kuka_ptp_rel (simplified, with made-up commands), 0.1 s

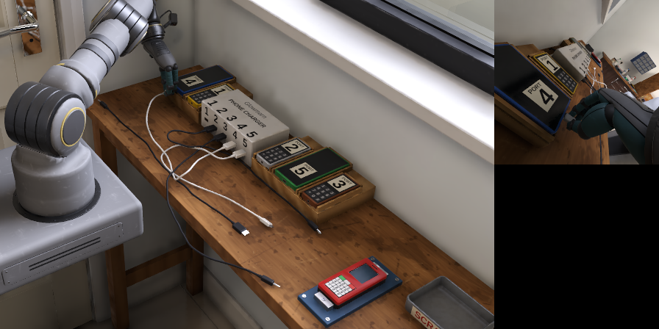R joints -30 74 41 44 122 -108 -25, 450 278 844, -1 -5 -100, -11 -99 5, 4, tips 12 33 103, 18 50 106, 4 50 105. Torso joints 530. Base. Camera -267 -941 1689, 50 63 -60, 81 -59 5

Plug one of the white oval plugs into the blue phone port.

PTP_REL {A1 -0.28, A2 0.42, A3 -0.07, A4 -1.10, A5 0.24, A6 -0.19, A7 1.15}
GRIP(0.2)
SET_thumb({thumb_x 0.3, thumb_y 1.2, thumb_z -0.7})
